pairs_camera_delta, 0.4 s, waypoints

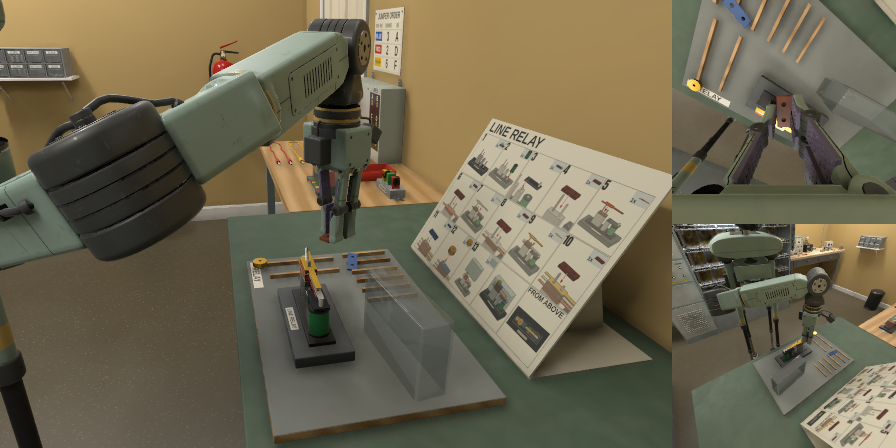R -2 2 713, -2 93 37, 72 27 -64, 17. Base. Camera 1266, 1 -93 -37

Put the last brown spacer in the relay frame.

position x=-23 y=+1 z=-11 rotation rx=+0.6 ry=-32.0 rz=-12.8 grip=-9
